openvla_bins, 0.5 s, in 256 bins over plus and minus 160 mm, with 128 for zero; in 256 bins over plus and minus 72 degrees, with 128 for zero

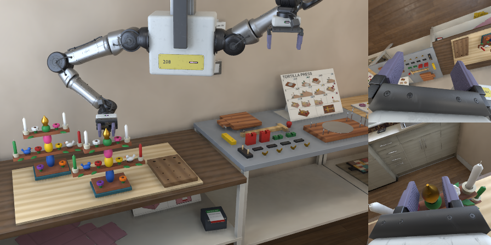R -342 42 1817, 12 60 -79, -99 5 -11, 47. L 361 -281 1496, 0 92 39, -99 -4 11, 94. Base. Camera 1037, 0 -92 -39

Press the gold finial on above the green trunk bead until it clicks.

123 98 164 127 128 128 236 128 128 128 128 128 128 255 128 128 128
